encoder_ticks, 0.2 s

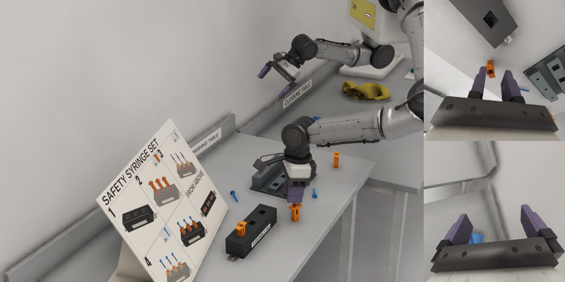R joints -28 17 -9 140 -3 -68 148, 314 -238 151, 67 1 -74, 59 -62 52, 94. L joints 19 64 -51 108 -128 68 38, 384 392 79, 9 0 -100, -3 -100 0, 31. Torso joints 561. Base. Camera 682 1614 837, -7 -90 -43, -99 10 -5
1725,2244,1948,3637,2020,1270,3737,94,2259,2781,1468,3275,597,2819,2483,31,561,0,0,2048

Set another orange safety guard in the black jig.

1725,2244,1948,3637,2019,1270,3737,94,2189,2793,1506,3321,453,2768,2721,31,561,0,0,2048
